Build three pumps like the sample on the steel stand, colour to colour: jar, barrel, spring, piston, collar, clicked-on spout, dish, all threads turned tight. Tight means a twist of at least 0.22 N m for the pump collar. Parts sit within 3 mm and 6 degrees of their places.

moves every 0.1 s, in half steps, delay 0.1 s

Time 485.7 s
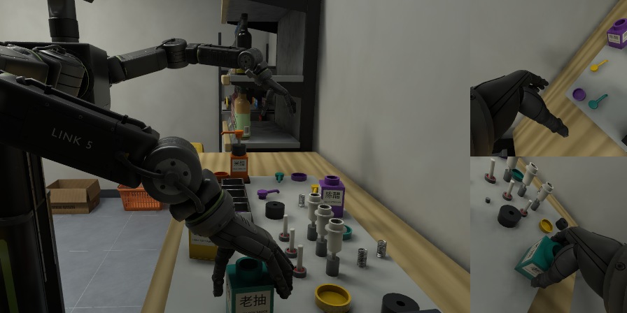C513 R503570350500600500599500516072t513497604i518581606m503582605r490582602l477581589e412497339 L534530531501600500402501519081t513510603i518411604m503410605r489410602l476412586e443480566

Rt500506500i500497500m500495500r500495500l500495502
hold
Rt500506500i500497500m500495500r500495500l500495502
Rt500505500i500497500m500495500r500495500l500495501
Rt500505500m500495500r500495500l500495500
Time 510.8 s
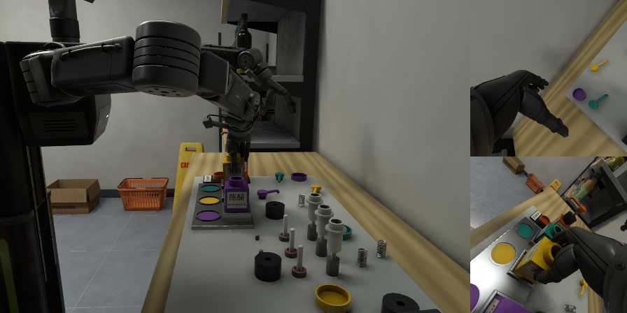C513 R498558463500600500495500600052t513507605i518571606m503571605r490571602l477567592e473494374 L534531532501600500402501519081t513510603i518411604m503410605r489410602l476412586e442481567

R504508499500498506500
R504512499500498508500
R502512501
R498512501
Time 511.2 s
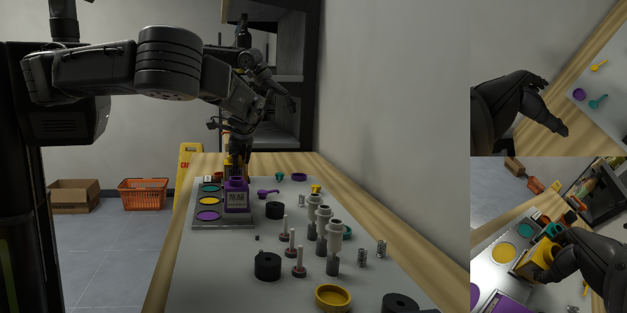C513 R498560463496600500494500600052t513507605i518571606m503571605r490571602l477567592e474496375 L535531532501600500402501519081t513510603i518411604m503410605r489410602l476412586e442481567

R498510501
R498512499
R498512499
R498512499
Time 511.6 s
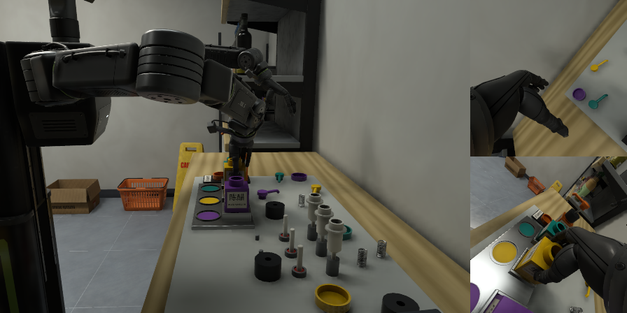C513 R498562463496600500494500600052t513507605i518571606m503571605r490571602l477567592e474497375 L534530532501600500402501519081t513510603i518411604m503410605r489410602l476412586e442480567

R498514499
R498514499
R496512499
R496512499
